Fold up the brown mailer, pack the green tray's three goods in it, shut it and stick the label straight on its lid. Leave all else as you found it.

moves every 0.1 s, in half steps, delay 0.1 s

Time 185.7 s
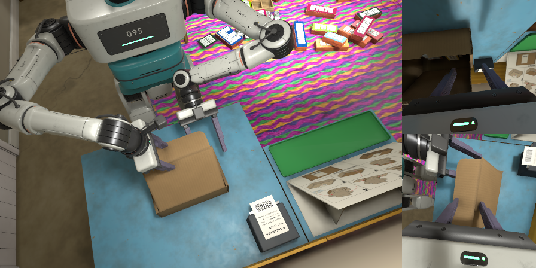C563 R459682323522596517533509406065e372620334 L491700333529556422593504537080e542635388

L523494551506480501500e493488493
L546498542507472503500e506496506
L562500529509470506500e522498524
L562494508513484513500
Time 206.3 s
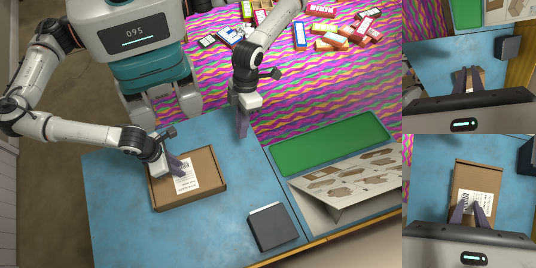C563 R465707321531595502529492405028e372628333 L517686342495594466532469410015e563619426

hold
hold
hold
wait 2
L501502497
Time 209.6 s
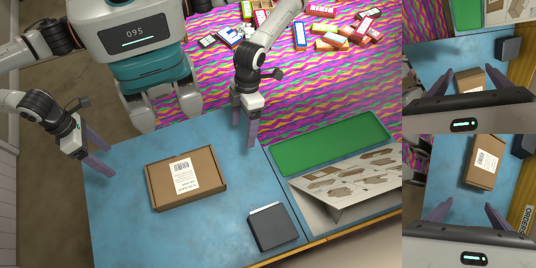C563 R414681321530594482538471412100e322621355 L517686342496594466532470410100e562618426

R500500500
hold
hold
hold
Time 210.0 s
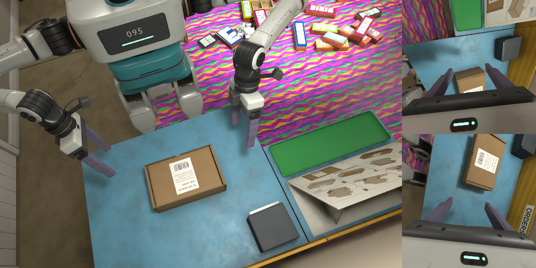C563 R414681321530594482538471412100e322621355 L517686342496594466532469410100e562618426

hold
hold
hold
hold
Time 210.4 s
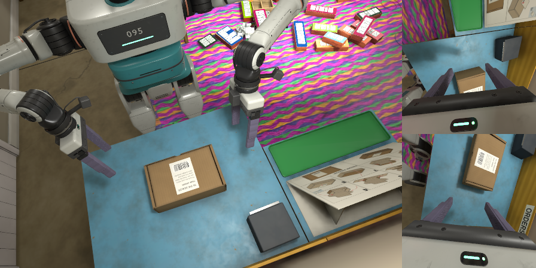C563 R414681321530594482538471412100e322621355 L517686342496594466532469410100e562618426

done
